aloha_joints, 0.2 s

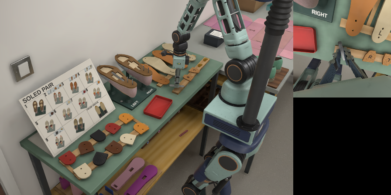R joints 12 25 -2 131 3 24 -48, 379 -87 50, 1 0 -100, 51 -86 0, 13. Torso joints 411. Base. Camera -279 1070 1006, 47 -63 -62, -80 -60 0
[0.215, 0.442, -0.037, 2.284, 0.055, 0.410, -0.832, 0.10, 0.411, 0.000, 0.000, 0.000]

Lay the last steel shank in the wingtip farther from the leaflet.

[0.187, 0.386, -0.042, 2.224, 0.069, 0.514, -0.775, 0.07, 0.411, 0.000, 0.000, 0.000]
